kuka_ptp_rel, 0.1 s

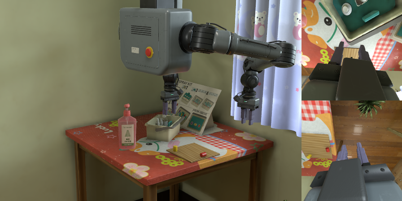R joints 77 37 -100 101 -74 -14 144, 440 -180 212, 0 0 -100, 15 -99 0, 29. L joints 87 54 -126 116 -56 -17 -135, 352 289 178, 0 0 -100, 98 -22 0, 44. Torso joints 567. Base. Camera -1212 -1383 815, 63 74 -24, 76 -65 0

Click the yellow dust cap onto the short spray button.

L: PTP_REL {A1 -1.25, A2 -2.67, A3 0.44, A4 1.76, A5 -0.53, A6 -1.86, A7 2.47}
